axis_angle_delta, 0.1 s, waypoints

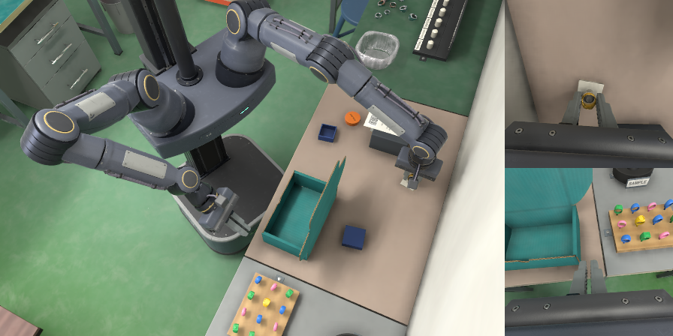R 499 -189 109, 61 28 -74, 41 -91 0, 6. L 666 296 35, -3 8 -100, -93 -37 0, 22. Base. Camera 921 -351 1179, -45 24 -86, 62 78 -10

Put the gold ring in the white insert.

right position: 0.1 0.0 0.0; rotation: 0.82 0.31 -0.48 0.2; gripper: 0.8
left position: 0.0 0.0 -1.4; rotation: 0.35 0.18 0.92 0.5; gripper: 2.0
base: 0.0 0.0 -0.1
